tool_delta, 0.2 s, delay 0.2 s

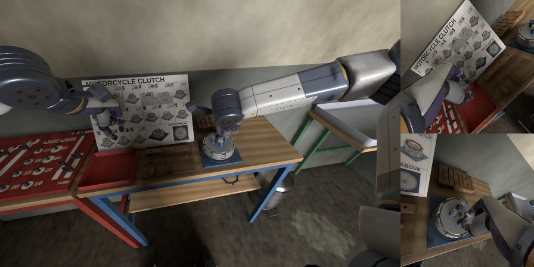R 84 367 395, -1 100 0, 36 1 93, 1, tips 15 34 124, 16 56 125, 6 45 64, -10 42 56, -22 41 51. L -252 274 325, 0 100 0, -9 0 -100, 11, tips 15 -28 124, 15 -66 126, 7 -43 74, -10 -40 66, -22 -39 59. Base. Camera 1307, 0 65 76, 100 0 0

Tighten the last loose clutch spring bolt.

R500499500499499602499t501513495i502486494m500500500r500500500l501499501 L500500500500500500501t500500500i500500500m500500500r500500500l501500500 B500500500
